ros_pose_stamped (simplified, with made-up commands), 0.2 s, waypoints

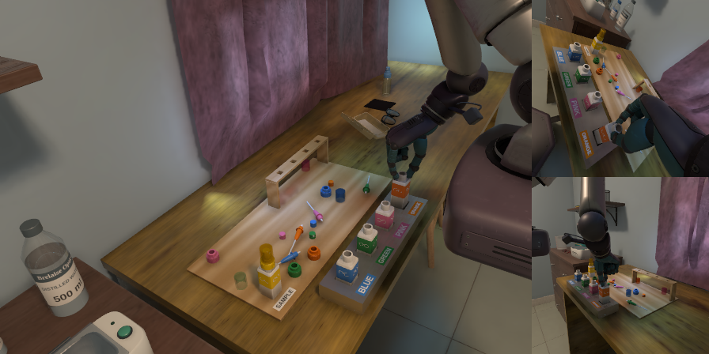R 303 -163 122, 1 1 -100, 78 62 2, 6, tips 16 32 124, 16 61 126, 7 45 63, -10 43 56, -22 42 51. Base. Camera 61 619 635, 53 -65 -54, -81 -58 -9
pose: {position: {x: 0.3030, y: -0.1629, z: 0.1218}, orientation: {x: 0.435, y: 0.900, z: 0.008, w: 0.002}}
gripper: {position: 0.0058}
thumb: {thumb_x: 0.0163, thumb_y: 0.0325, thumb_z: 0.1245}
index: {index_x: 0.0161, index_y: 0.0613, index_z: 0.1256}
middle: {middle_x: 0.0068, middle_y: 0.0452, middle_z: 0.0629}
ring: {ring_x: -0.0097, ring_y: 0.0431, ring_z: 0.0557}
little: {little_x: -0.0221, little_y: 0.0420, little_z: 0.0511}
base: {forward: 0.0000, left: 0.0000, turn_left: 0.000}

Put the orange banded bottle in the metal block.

pose: {position: {x: 0.3032, y: -0.1626, z: 0.1037}, orientation: {x: 0.435, y: 0.900, z: 0.008, w: 0.002}}
gripper: {position: 0.0000}
thumb: {thumb_x: 0.0166, thumb_y: 0.0413, thumb_z: 0.1221}
index: {index_x: 0.0172, index_y: 0.0527, index_z: 0.1230}
middle: {middle_x: 0.0068, middle_y: 0.0453, middle_z: 0.0629}
ring: {ring_x: -0.0098, ring_y: 0.0433, ring_z: 0.0555}
little: {little_x: -0.0218, little_y: 0.0421, little_z: 0.0513}
